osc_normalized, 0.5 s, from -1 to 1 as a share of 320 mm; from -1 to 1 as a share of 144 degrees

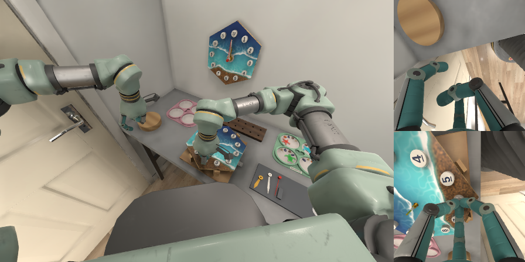R 361 -84 80, 1 0 -100, -17 99 0, 1, tips 0 -8 147, 8 4 147, -7 4 147. L 518 177 152, 10 16 -98, -49 -85 -19, 46, tips 0 -29 102, 28 -16 147, -28 -16 147. Base. Camera 100 -11 559, 65 -10 -76, -15 -99 0

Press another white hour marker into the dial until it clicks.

[-0.047, -0.095, 0.066, 0.000, 0.000, 0.000, 0.99, 0.000, 0.000, 0.000, 0.000, 0.000, 0.000, 0.000, 0.000, 0.000, 0.003, 0.000, -0.002, 0.000, 0.000, 0.000, 0.36, 0.000, 0.000, 0.000, 0.000, 0.000, 0.000, 0.000, 0.000, 0.000, 0.000, 0.000, 0.000]
